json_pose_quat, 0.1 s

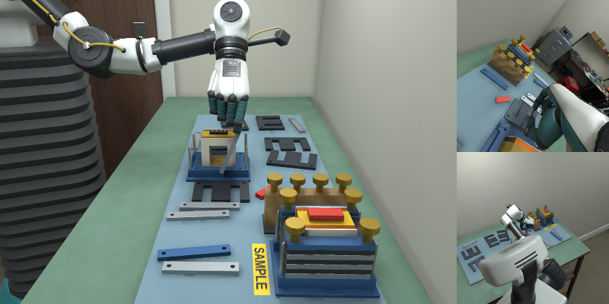R 442 -599 135, -3 5 -100, -33 -94 -4, 6, tips 18 32 107, 18 60 109, 6 45 63, -10 43 55, -22 42 50. Base. Camera 216 -1242 398, 28 87 -41, 95 -32 -1
{"arm": {"position": [0.442, -0.599, 0.135], "rotation": [0.022, -0.986, 0.166, 0.019], "gripper": 0.006, "thumb": [0.018, 0.032, 0.107], "index": [0.018, 0.060, 0.109], "middle": [0.006, 0.045, 0.063], "ring": [-0.010, 0.043, 0.055], "little": [-0.022, 0.042, 0.050]}, "base": [0.000, 0.000, 0.000]}

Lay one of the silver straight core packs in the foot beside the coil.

{"arm": {"position": [0.450, -0.590, 0.124], "rotation": [0.036, -0.987, 0.153, 0.027], "gripper": 0.000, "thumb": [0.019, 0.053, 0.093], "index": [0.023, 0.040, 0.095], "middle": [0.006, 0.046, 0.062]}}
